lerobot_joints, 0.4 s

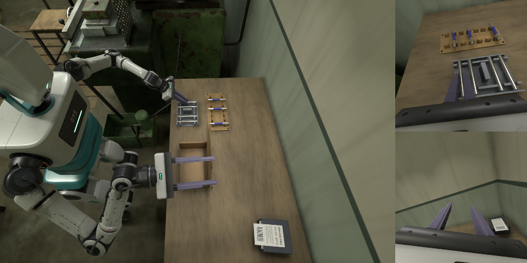R joints 47 32 -19 119 16 -68 -123, 646 -230 378, 99 10 -7, 6 -89 -45, 60. L joints 28 60 -38 116 -145 66 46, 549 321 25, 65 0 -76, 1 -100 0, 11. Torso joints 334. Base. Camera 599 -436 965, 1 51 -86, 100 -2 0
{"right_j1.pos": 46.7, "right_j2.pos": 31.8, "right_j3.pos": -19.1, "right_j4.pos": 118.8, "right_j5.pos": 16.2, "right_j6.pos": -68.3, "right_j7.pos": -123.4, "right_grip.pos": 47, "left_j1.pos": 28.1, "left_j2.pos": 59.9, "left_j3.pos": -38.0, "left_j4.pos": 115.5, "left_j5.pos": -144.6, "left_j6.pos": 65.7, "left_j7.pos": 46.1, "left_grip.pos": 9, "t1.pos": 334.0, "forward.pos": 0.0, "left.pos": 0.0, "turn_left.pos": 0.0}

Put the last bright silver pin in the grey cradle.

{"right_j1.pos": 46.7, "right_j2.pos": 31.8, "right_j3.pos": -19.1, "right_j4.pos": 118.8, "right_j5.pos": 16.2, "right_j6.pos": -68.3, "right_j7.pos": -123.4, "right_grip.pos": 47, "left_j1.pos": 28.0, "left_j2.pos": 59.9, "left_j3.pos": -37.9, "left_j4.pos": 115.6, "left_j5.pos": -144.6, "left_j6.pos": 65.7, "left_j7.pos": 46.1, "left_grip.pos": 21, "t1.pos": 334.0, "forward.pos": 0.3, "left.pos": 0.0, "turn_left.pos": 0.0}
